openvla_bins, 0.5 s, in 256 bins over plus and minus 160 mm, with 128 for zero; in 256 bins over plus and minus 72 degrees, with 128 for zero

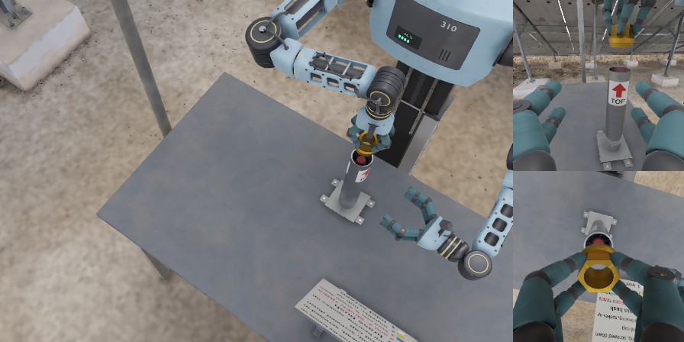R 281 -78 1242, 3 45 89, 93 31 -19, 25, tips 18 -20 130, 19 21 131, -19 21 131, -19 -20 131. L 363 94 1256, -73 -60 33, 69 -66 31, 85, tips 18 50 131, 19 -51 131, -19 -51 131, -19 50 131. Base. Camera 1477, -3 -45 -89

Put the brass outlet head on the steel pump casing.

128 129 128 128 128 128 23 128 128 128 128 128 128 128 128 128 128 128 128 128 129 128 128 128 128 194 128 128 128 128 128 128 128 128 128 128 128 128 129 127 128
